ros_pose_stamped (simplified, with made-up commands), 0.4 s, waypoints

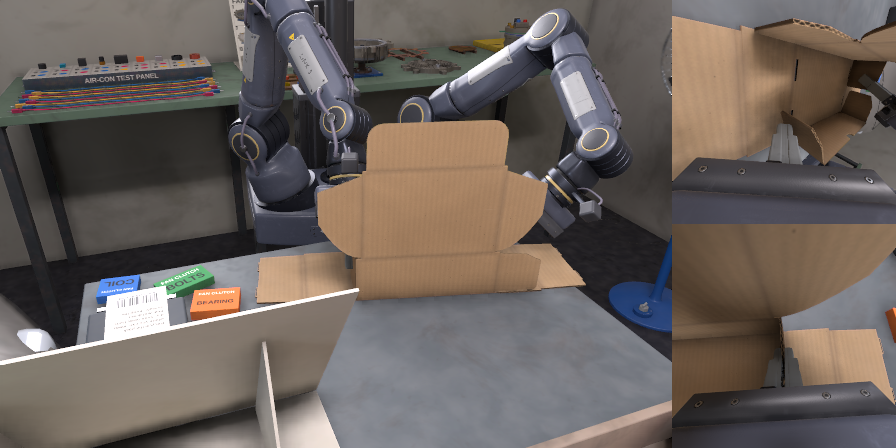R 530 -103 44, 53 -8 -84, -13 -99 1, 2. L 504 163 30, -13 -68 -72, -12 -71 69, 0. Base. Camera 1225 -288 495, -86 20 -47, 23 97 -1
right_pose: {position: {x: 0.5297, y: -0.1035, z: 0.0436}, orientation: {x: 0.958, y: -0.061, z: 0.279, w: 0.025}}
right_gripper: {position: 0.0019}
left_pose: {position: {x: 0.5038, y: 0.1631, z: 0.0303}, orientation: {x: 0.924, y: -0.080, z: -0.036, w: 0.371}}
left_gripper: {position: 0.0000}
base: {forward: 0.0000, left: 0.0000, turn_left: 0.000}

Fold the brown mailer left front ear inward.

right_pose: {position: {x: 0.5258, y: -0.1030, z: 0.0275}, orientation: {x: 0.964, y: -0.049, z: 0.260, w: 0.040}}
right_gripper: {position: 0.0000}
left_pose: {position: {x: 0.5118, y: 0.1163, z: 0.0290}, orientation: {x: 0.925, y: -0.149, z: -0.057, w: 0.346}}
left_gripper: {position: 0.0002}
base: {forward: 0.0001, left: 0.0000, turn_left: 0.000}
